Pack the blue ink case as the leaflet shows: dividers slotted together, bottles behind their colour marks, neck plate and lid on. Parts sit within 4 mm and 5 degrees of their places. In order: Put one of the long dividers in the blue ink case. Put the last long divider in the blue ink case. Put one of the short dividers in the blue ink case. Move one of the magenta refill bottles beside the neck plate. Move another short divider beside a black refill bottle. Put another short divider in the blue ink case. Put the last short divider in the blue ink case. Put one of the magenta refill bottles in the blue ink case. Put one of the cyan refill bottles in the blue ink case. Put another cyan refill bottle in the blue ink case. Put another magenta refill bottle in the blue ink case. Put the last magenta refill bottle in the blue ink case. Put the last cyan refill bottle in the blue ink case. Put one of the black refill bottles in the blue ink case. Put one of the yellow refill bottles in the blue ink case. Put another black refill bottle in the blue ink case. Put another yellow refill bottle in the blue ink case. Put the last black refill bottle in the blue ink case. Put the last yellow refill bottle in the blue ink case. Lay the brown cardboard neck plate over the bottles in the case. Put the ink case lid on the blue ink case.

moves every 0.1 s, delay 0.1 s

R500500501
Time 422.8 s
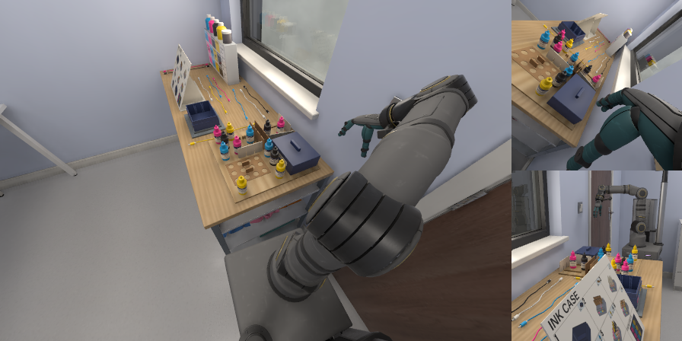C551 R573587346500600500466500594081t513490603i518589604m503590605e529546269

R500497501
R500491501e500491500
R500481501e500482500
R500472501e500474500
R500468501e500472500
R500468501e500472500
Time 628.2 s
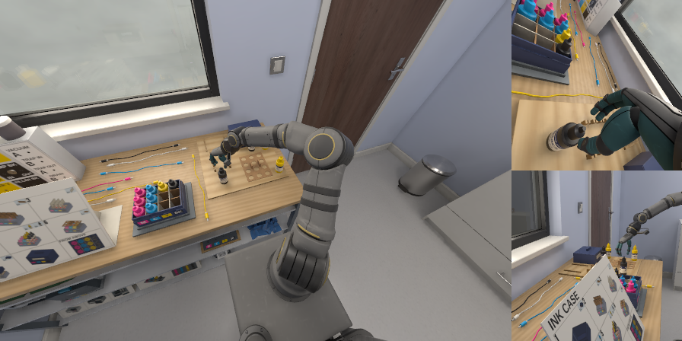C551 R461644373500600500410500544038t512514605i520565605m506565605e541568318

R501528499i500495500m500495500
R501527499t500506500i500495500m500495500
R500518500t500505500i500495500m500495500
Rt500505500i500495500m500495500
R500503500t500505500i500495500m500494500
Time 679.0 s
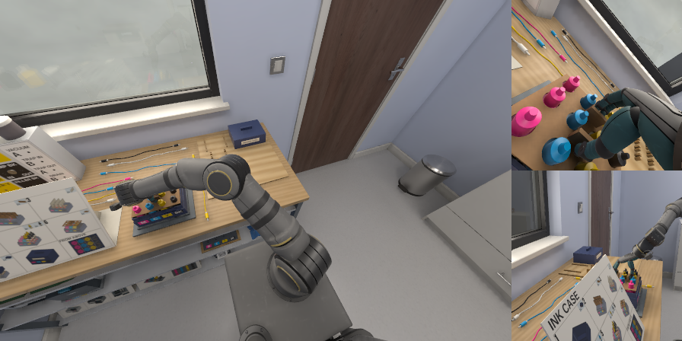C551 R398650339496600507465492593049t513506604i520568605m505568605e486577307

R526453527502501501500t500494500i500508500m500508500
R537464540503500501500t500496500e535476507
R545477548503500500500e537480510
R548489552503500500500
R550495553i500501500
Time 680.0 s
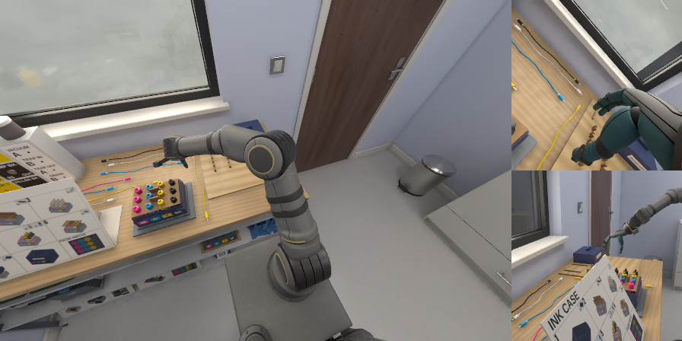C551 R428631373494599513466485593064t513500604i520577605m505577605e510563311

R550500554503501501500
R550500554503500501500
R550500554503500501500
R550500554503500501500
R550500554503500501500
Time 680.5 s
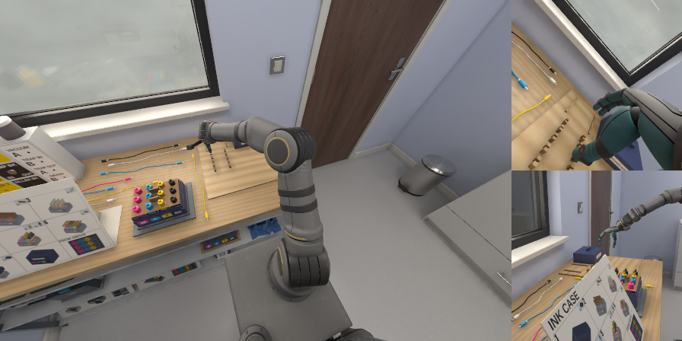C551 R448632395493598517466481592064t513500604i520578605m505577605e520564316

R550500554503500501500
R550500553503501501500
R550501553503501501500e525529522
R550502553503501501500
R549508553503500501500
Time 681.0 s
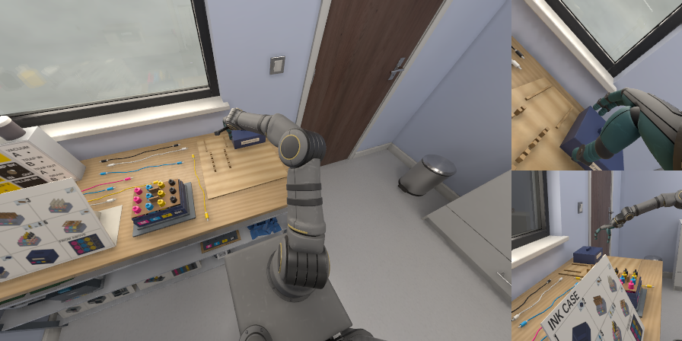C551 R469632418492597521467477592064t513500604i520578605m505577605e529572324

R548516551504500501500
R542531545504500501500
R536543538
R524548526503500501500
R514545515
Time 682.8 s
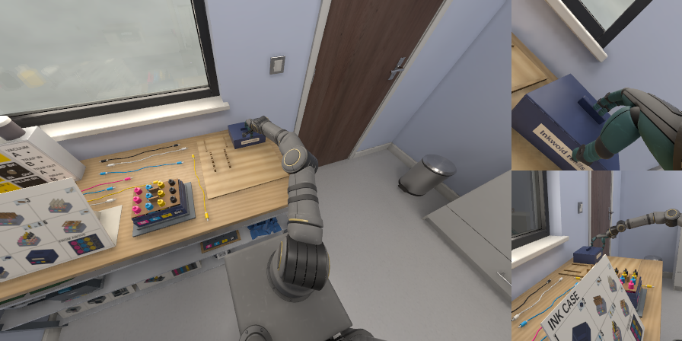C551 R490652442490596527468471590064t513500604i520578605m505577605e534598335

hold
hold
hold
R500509502506500501500
R499520501510500503500
R497528500511499503500
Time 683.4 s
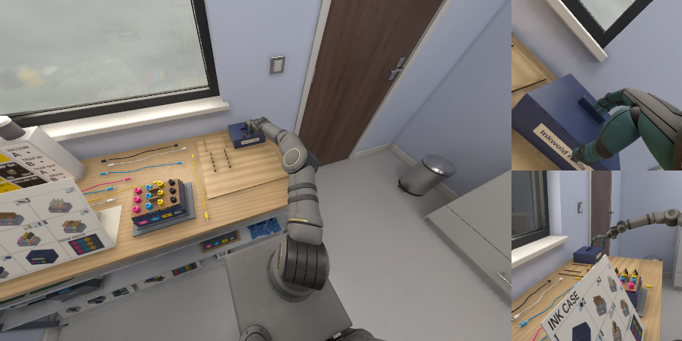C551 R490654442490595530469468589064t513500604i520578605m505577605e534598335

R499521499509499504500
R501514500508499503500e455491496
R503504502507500502500e463495496
R504501503
hold
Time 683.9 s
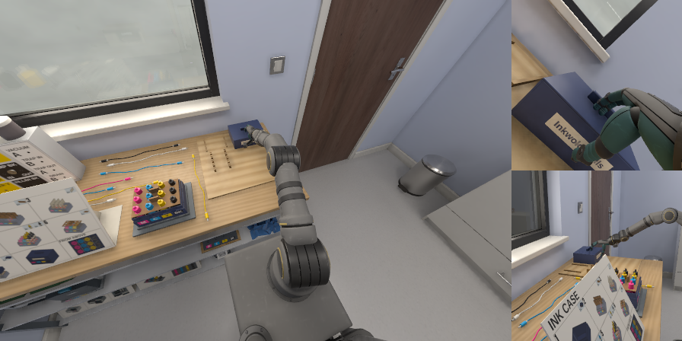C551 R490661443484590542469455584065t513500604i520578605m505578605e521594334

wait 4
R500500500
R500501500
hold
R500502500
hold
R500502499
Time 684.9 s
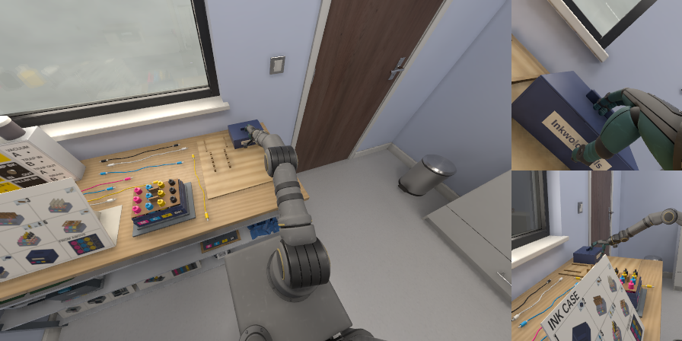C551 R490661443485589543469455584065t513500604i520578605m505578605e519594334

R501502497
R502502493
R504501489500500500500m500499501
R506501485
R507502482i500498500
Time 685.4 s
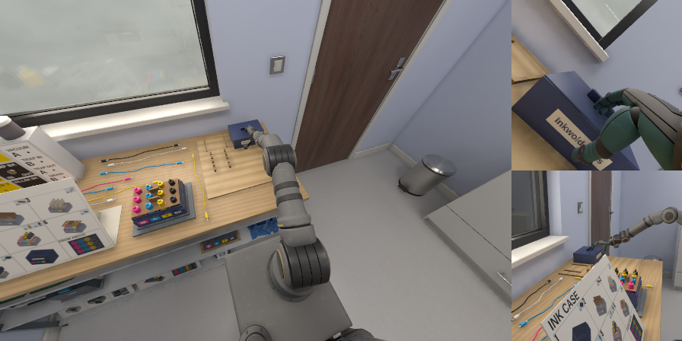C551 R491661441485589543469454583066t513500604i520579605m505580605e518593333

R507502482m500497500
R505502487m500496500
R503501493
Rm500495500
Ri500498500
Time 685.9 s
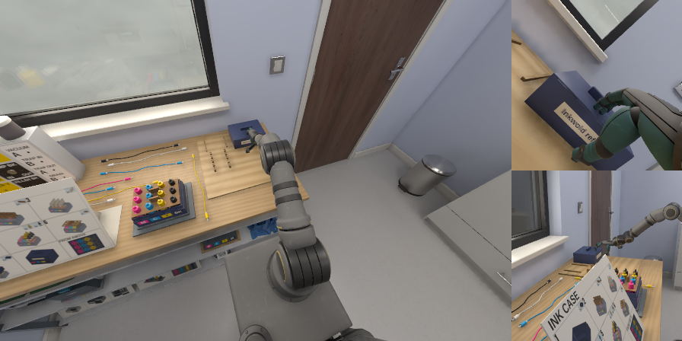C551 R493661436485589544469454583066t513500604i520578605m505580605e516587331

Rm500494499
Rt500498500i500501500m500499500
Rt499496500i499498501m500510499
Rt498491499i499496501
Rt498490498i499496501m501510499
Rt498489497i499496501m500505500
Rt499489497m500502501
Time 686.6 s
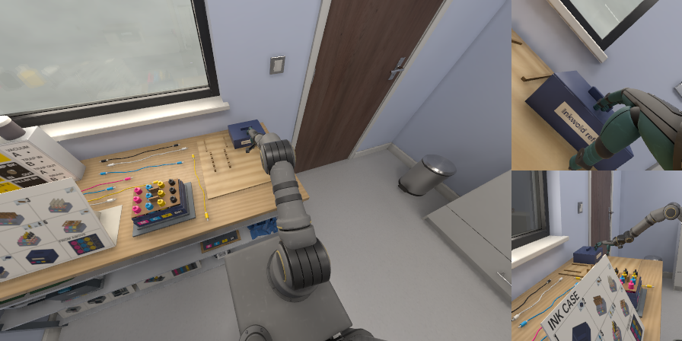C551 R493661436485589543469454583078t511493604i519578606m506588604e516587331

Rt499491496i500496501m500500501
Rt499492496i500496501
Rt499493497i501497501
Rt500497499i501498501
Ri501500501
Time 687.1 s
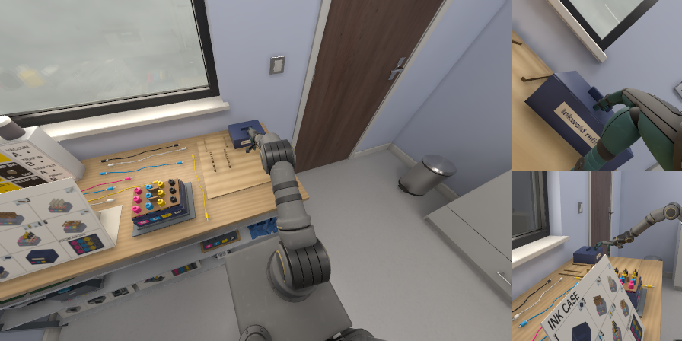C551 R493661436485589543469454583081t509480599i520578607m506590605e516587331

Rt500497498i501503500
Ri501508498
Ri500510497
Ri499510497
hold
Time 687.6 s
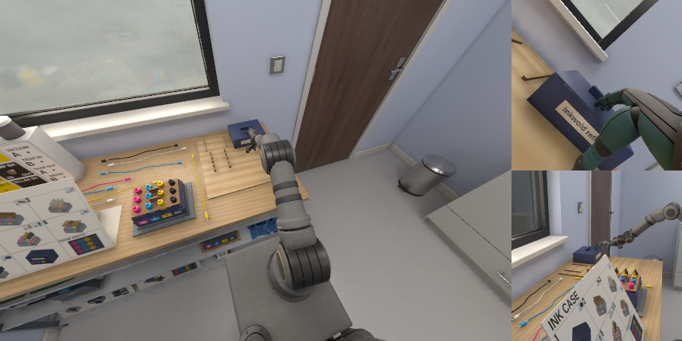C551 R493662436485589543469454584081t510478597i521586605m506590605e516587331

Ri498501500m499500500
R500495502i498499500m498500500
R499487504
R496481510499500500500
R493480515497500500500t500500501
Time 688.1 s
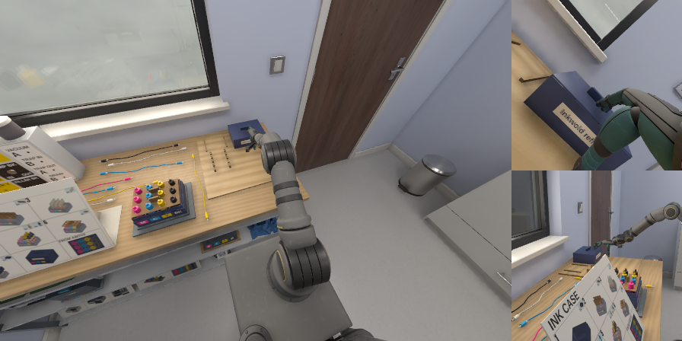C551 R493660436485589543469455584081t510478598i518587605m504590605e516586330

R490484520496500499500t500501501
R486493519496499498500i500503499e540530513
R492493519498500499500t499496498e546540514
R499489520499501500500e537544512
R504487520e518540509
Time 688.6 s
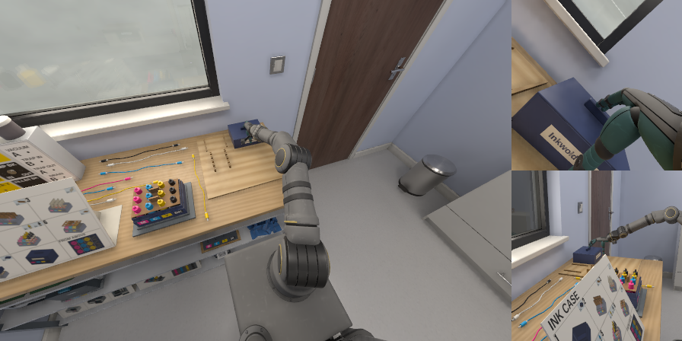C551 R488656443486591538468460586081t510480599i518587605m504590605e528594334

R502493517499501500500e500536506
R498501514
R498508510
R498513506
R500515503
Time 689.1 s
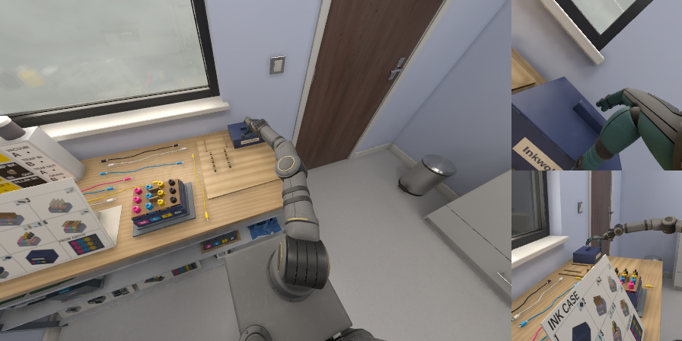C551 R488655450487592537469461587081t509479599i518588605m504590605e530609337

R499515501
R500514500
R500510500
R500507499i500501500
R500504497i499499500
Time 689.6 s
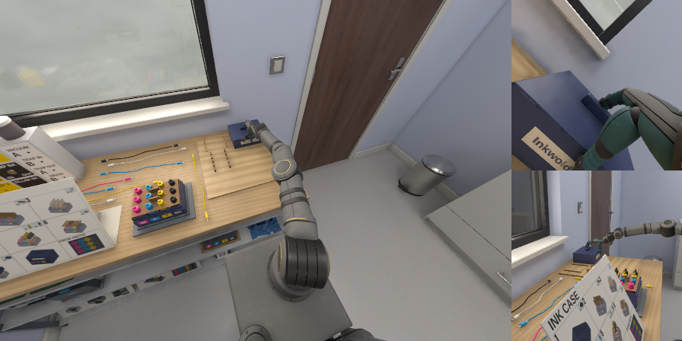C551 R488660450487592538469460586081t509479598i518591604m504590605e527614337

R501502493499500500500i499497501
R503500489497500500500i499494502
R505499484496500499500i500496502
R508499479494500498500i501496502
R509499475493500497500i502496502
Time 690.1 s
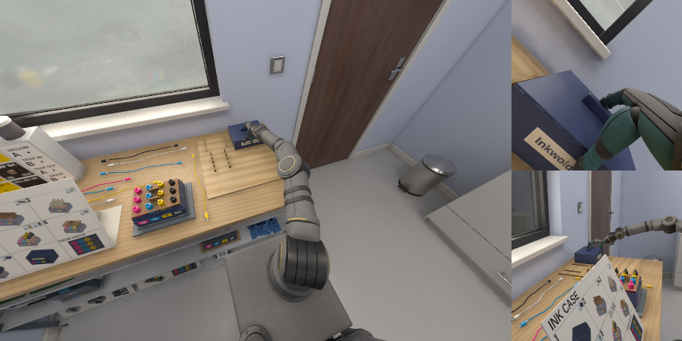C551 R489660447487592536469462587081t509479598i517592603m504590605e531608337

R510499472492500497500i502495502
R510498471491500497500
R511499471491500497500i500495502
R511498470491500497500i499495502
R510498470491500497500i498494502
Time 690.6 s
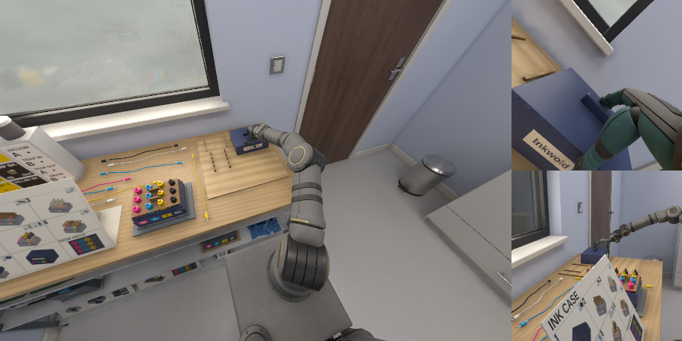C551 R493659436491596527468472590081t509478598i519590604m504590605e538594334

R509498471491500497500i497494502
R508499474492500497500i497495502e516486490
R508499477493500498500e514490493
R506500481494500498500e512492493
R505500486495499498500i502498501e507494495
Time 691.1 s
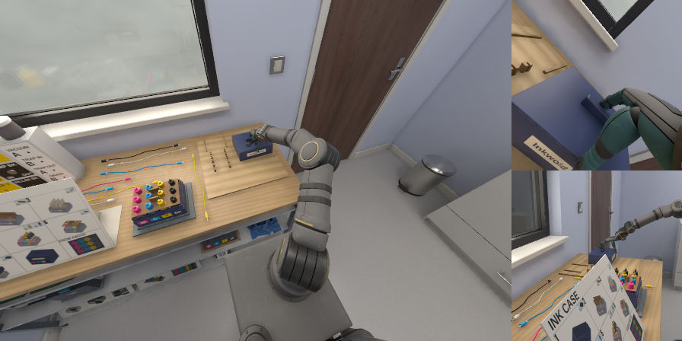C551 R497657425494598517467482593081t509478598i516587605m504590605e544585330

R502501492i504501500
Ri506503499
Ri506503499
R499501499499500500500i504503499
Ri501503499
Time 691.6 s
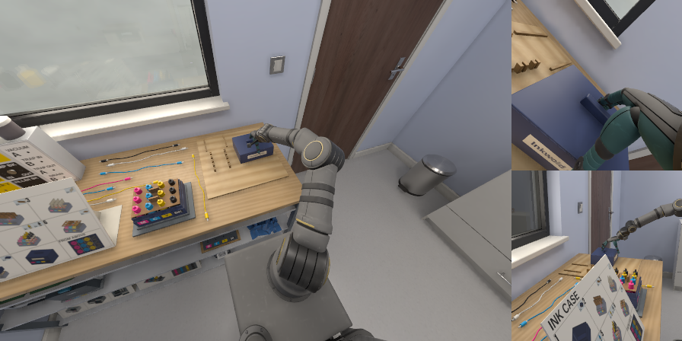C551 R498657422495599514467486593081t509478598i521589604m504590605e545583328

Ri497500500
R500498501t503513506i498496502m501497500
R499494504499500500500t503519506i499490502m501492500
R498488508497500499500t503521506i500487502m501488500
R496483511495499498500t502512502i500487500m501488500
R495481514493498498500t501502501i499500500m501500500
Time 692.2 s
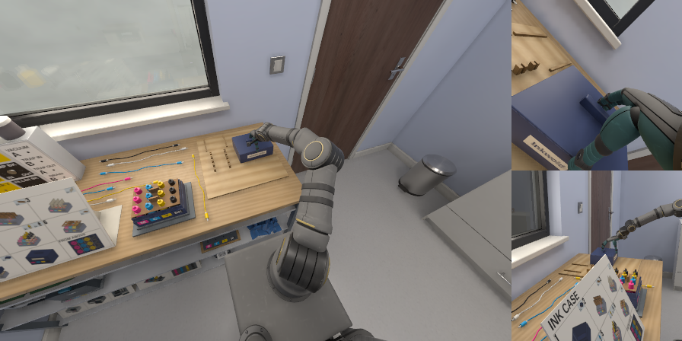C551 R498656422496599512467487593079t512492603i520583605m505583605e545585329

R495483514493497497500t501510501i500498500m500498500
R495487514493497497500t500512501i500497501m500497500
R496492510494498498500t500504500i500495500
R497497507495499499500t500504499i500492500m500491500
Rt500506499i500492499m500488500
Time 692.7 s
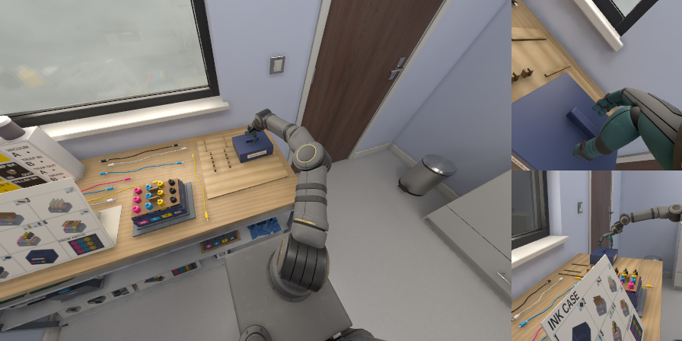C551 R496650428499600502463498593057t513506605i520575606m505576605e541592333

Rt500509500i500491500m500488500
Rt500510500i500490500m500495500
Rt500504500i500495500m500495500
Rt500503500i500495500
Rt500503500
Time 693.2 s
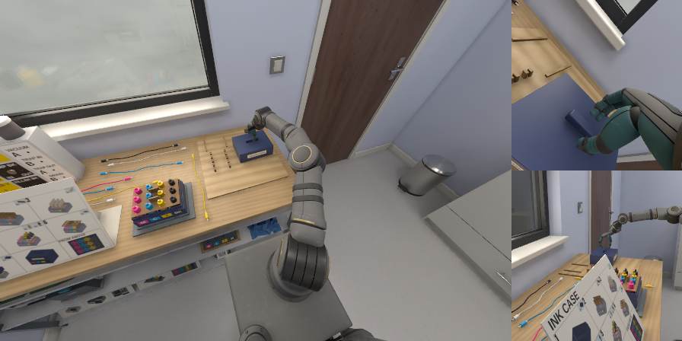C551 R495650428499600500463500593036t513514605i520563606m505564606e539594334

Rt500505499i500496499m500497499
R500500501t500501500i500497500m500498500
R499501504501500499500t500505500i500494500m500495500
R499507505i500496500
R499516504t500505500i500494500m500495500
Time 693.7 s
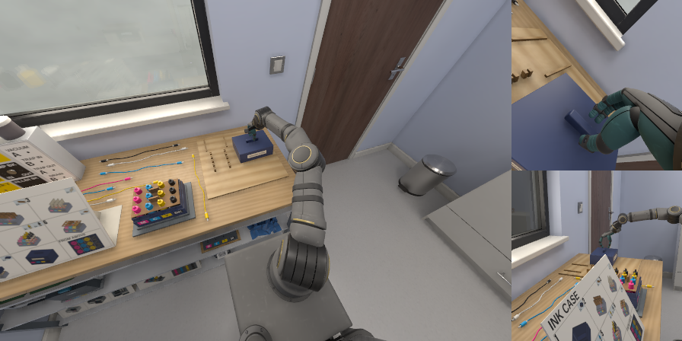C551 R495650429500600500463500593028t513518605i520558605m505559605e538594334

R500520502t500505500i500494500m500495500
R500515501t500505500m500495500
Rt500505500i500494500m500495500
Rt500505500i500494500m500495500
Rt500505500i500499500m500495500
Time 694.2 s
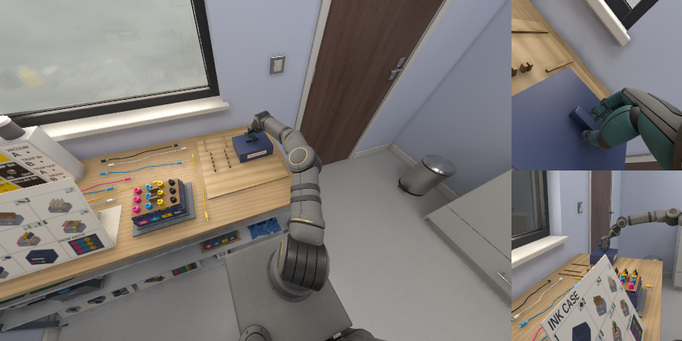C551 R495655430500600501463500593014t513525605i520551606m505552605e537597335

Rt500502499i500498499m500498499
Rt500509497i499494498m500497498
Rt501516494i498490496m500493496
Rt502520493i497488496m499491496
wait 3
R500493500
R500478499
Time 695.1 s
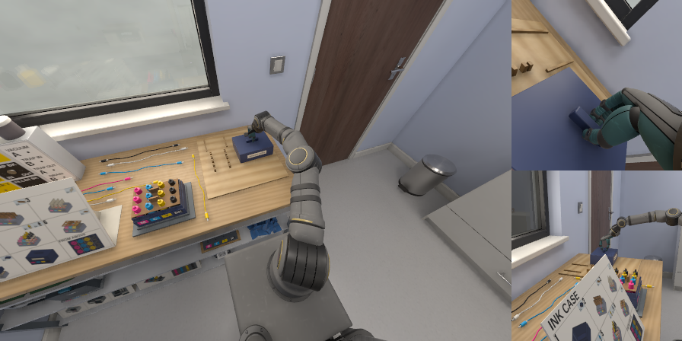C551 R495655430500600501463500593009t513527605i519548606m505549605e537597335

R499459499
R498442497
R495432494
R490428490e493475492
R483430484
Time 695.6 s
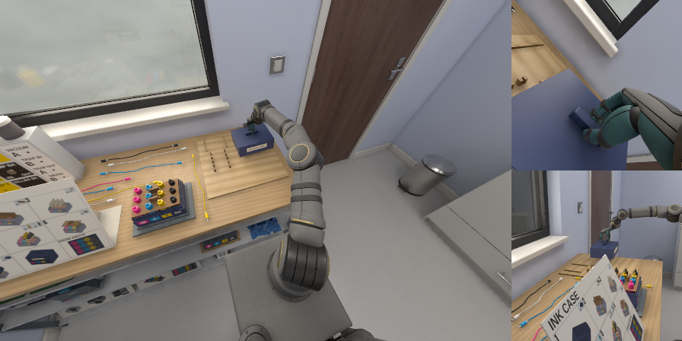C551 R494640429500600501463499593009t513527605i519548606m505548605e536590333

R475437476
R466447468
R458460460
R452474455500501500500
R449487452e494472481
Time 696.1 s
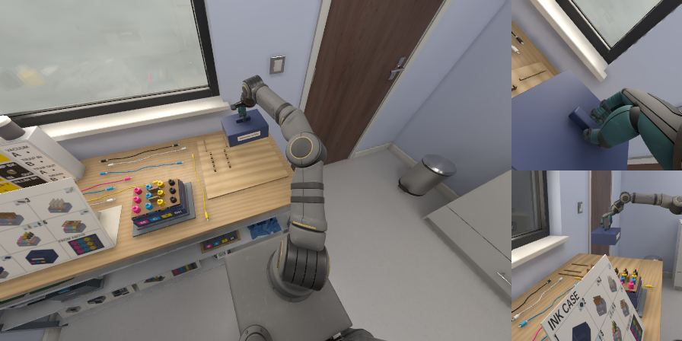C551 R485617421500600501463499593009t513527605i519548606m505548605e533578327

R447495450e491476483
R447498450499500500500
R447499450
R447499450
R447500450
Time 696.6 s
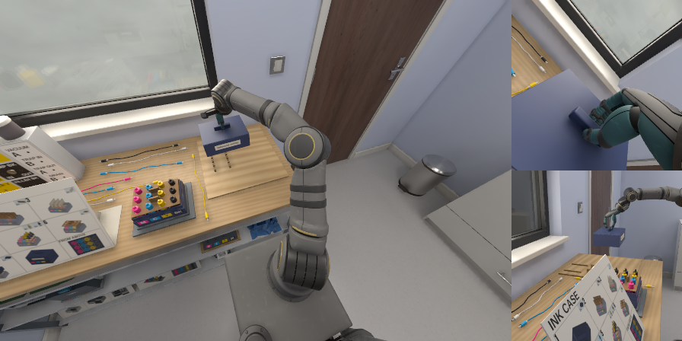C551 R462612399501600501464499593009t513527605i519548606m505548605e529567319

R447500450e476491489
R447500450500501500500e475495491
R447499450
R447499450
R447499450
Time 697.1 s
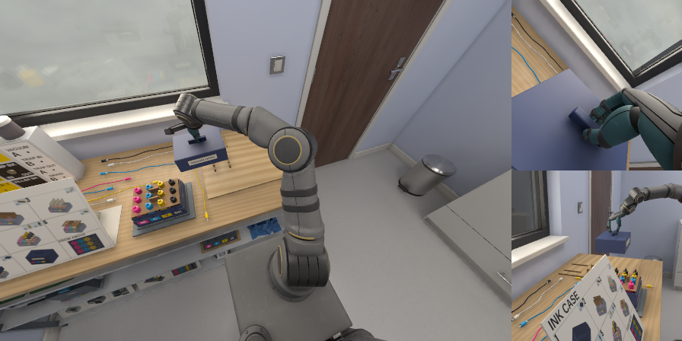C551 R440612377501600501465500594009t513527605i519548606m505548605e519563314

R447499451t501520492
R447500450499500501500
R447502451e461512493
R448506451e459516492
R450514453e458519491
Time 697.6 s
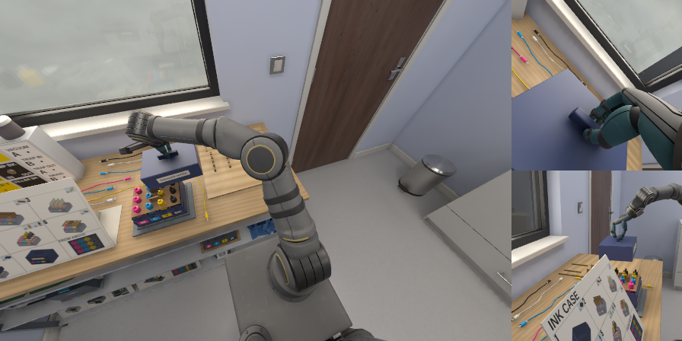C551 R418613357501600500465500594009t512527604i519548606m505549605e505565311

R455527457e460521491
R464537465
R476542477
R488536487500501500500
R496523495t502519493
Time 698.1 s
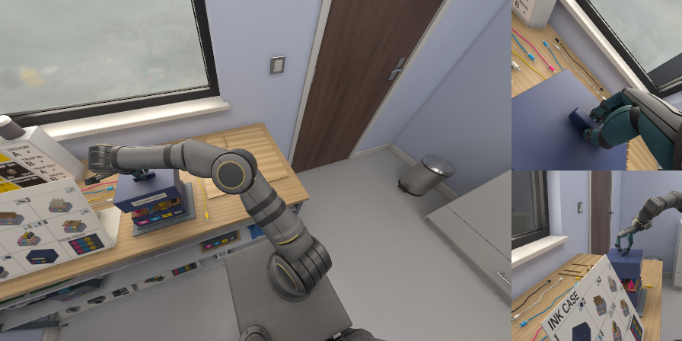C551 R401622341501600500465500594009t512527604i519548606m505549605e490573307

hold
hold
hold
hold
hold
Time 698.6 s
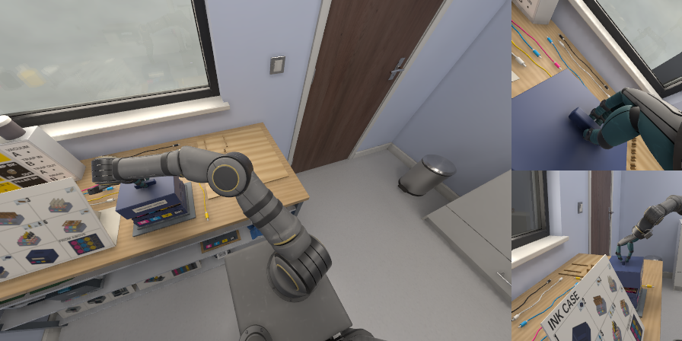C551 R398630338501600500466500594009t512527604i519548606m505549605e488575307

hold
R501498501
R502498501
hold
hold
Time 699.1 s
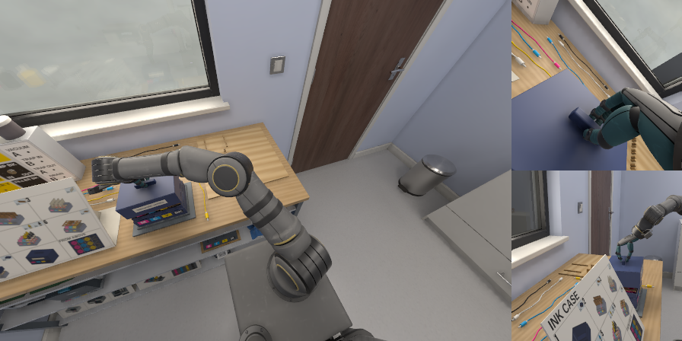C551 R398630338501600500466500594009t512527604i519548606m505549605e488575307

hold
hold
R500501500502501502500
R500503500503502503500
R500505500504502504500
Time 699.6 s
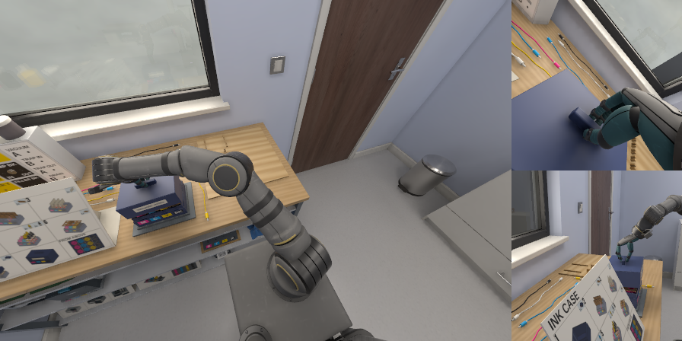C551 R399630339500600500466500594009t512527604i519548606m505549605e488575307

R501505500503502503500
R501506500
R501506501
R501506501t503519493
R501505501
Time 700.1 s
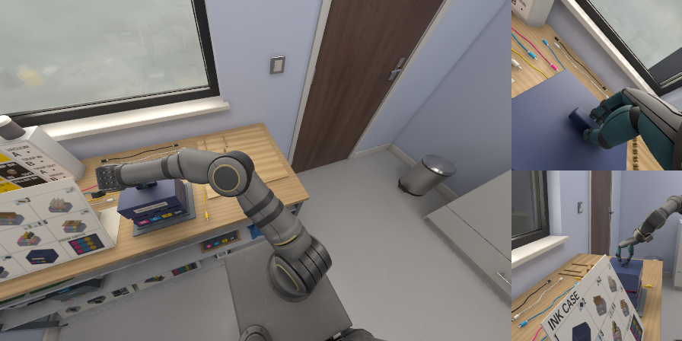C551 R398633339497600504469495595009t512527604i519548606m505549605e488574307

R501503500
hold
hold
hold
R501499500
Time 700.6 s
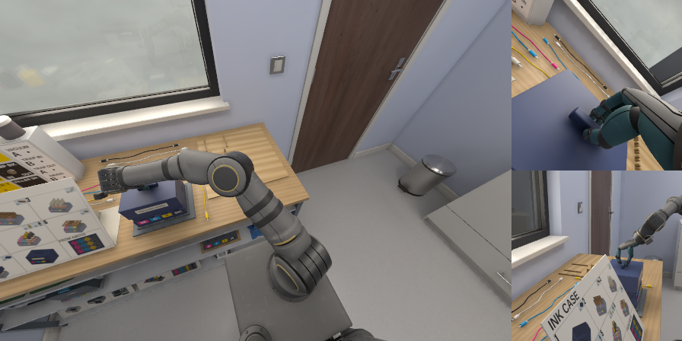C551 R398635339497600504469495595009t512527604i519548606m505549605e488575307

R502500500500499501500
R502501500
R502502500
R501503500500499500500
R501505500
R501506501
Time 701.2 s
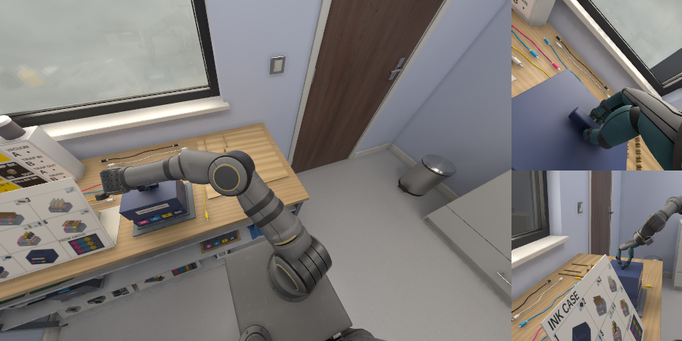C551 R398636338496600504468495595009t512527604i519548606m505549605e489574307

R501506501
R501506501
R501506500
R501506500
R501506500
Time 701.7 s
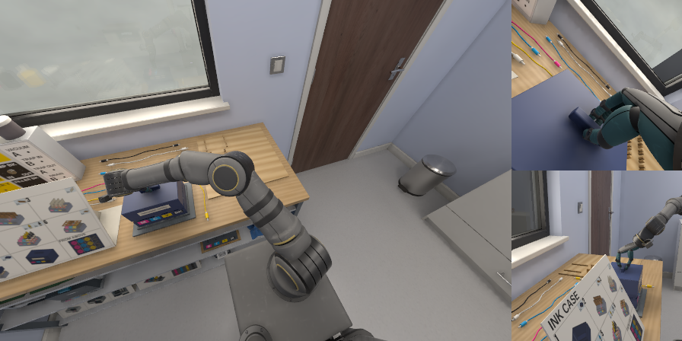C551 R398639339496600504467495594009t512527604i519548606m505549605e488575308

R501506500
R501506500
hold
hold
Rt503517494
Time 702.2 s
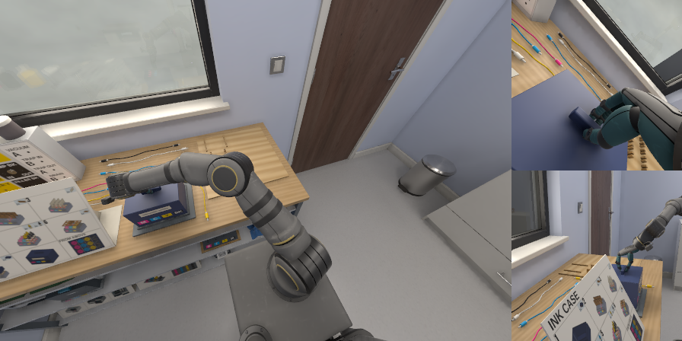C551 R398641339496600505467494594009t512527604i519548606m505549605e487576308

R501503501t501508498i500495498m500496498
Rt500499500i500501500m500500501
Rm500501500
R501499500t500499500i499502500m500502500
R501485500t500498500i499502500m500502499e504497501
R502469500t500497500i500503500m500504500e507492499
R507450498t500492500i500510500m500509500e513483496
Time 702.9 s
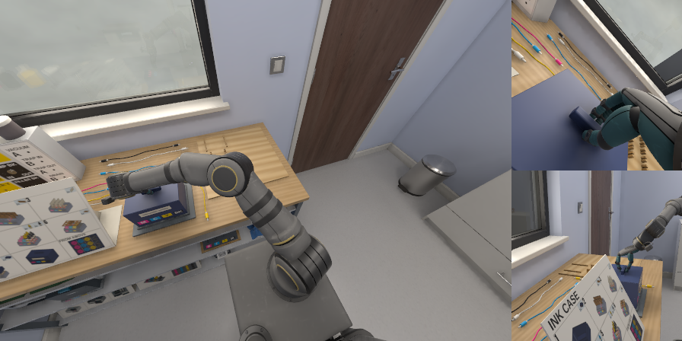C551 R398641338496600504467495594013t512525605i519551606m505551606e488576308

R515442493t500487500i501514499m500513500e519475492
R529445486t501484500i500517499m500516500e531465489
R541455480t501489500e540460486
R545468478i500507500e542462483
R541478480
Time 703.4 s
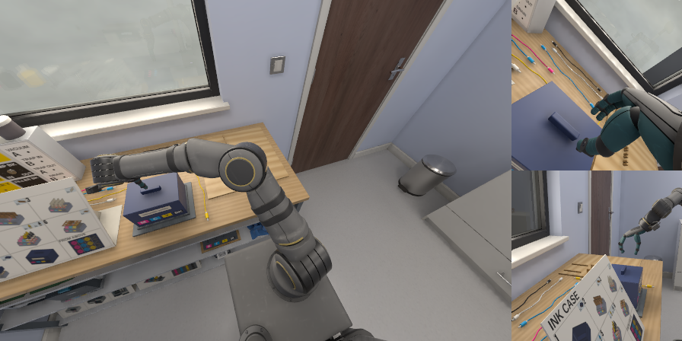C551 R404622336496600504467494594042t512511605i519567605m505566606e497565305

R527488487m501501500
R514494493
hold
hold
hold
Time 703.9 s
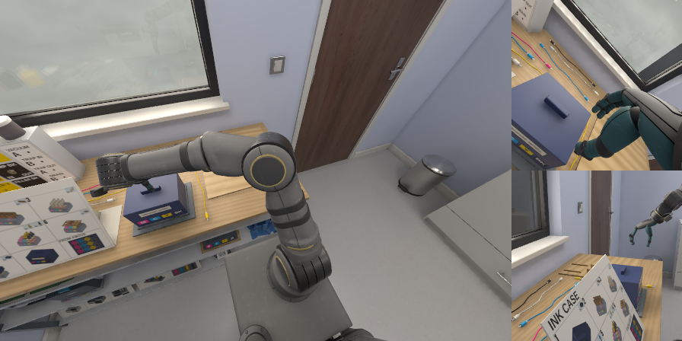C551 R416615329496600505467494594050t513508605i520571605m506570606e507557300

hold
hold
hold
hold
hold
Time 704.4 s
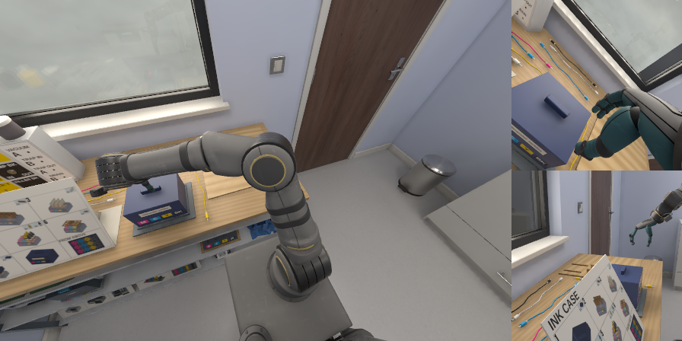C551 R416615329496600504467495594050t513508605i520571605m506570606e507557300

hold
hold
hold
hold
hold
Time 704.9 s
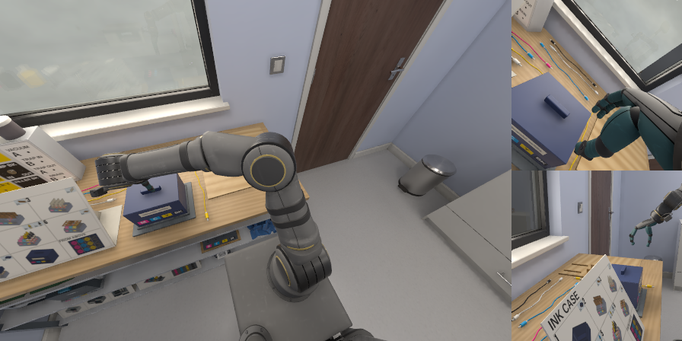C551 R416615329496600504467495594050t513508605i520571605m506570606e507557300

done
